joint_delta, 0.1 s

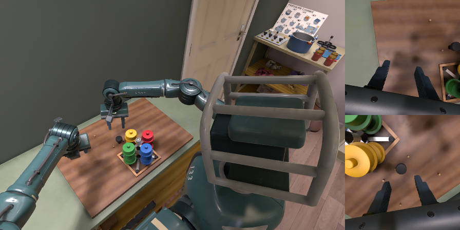R joints 97 0 -100 50 -78 86 -98, 568 11 141, 0 2 -100, 53 85 1, 47. L joints 109 49 -109 102 90 -66 -147, 532 212 166, 33 -12 -94, -35 -94 -1, 50. Torso joints 431. Base. Camera 5 315 849, 44 -55 -71, -71 -70 9

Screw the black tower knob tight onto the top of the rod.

R494499505496494502386500 B500500500
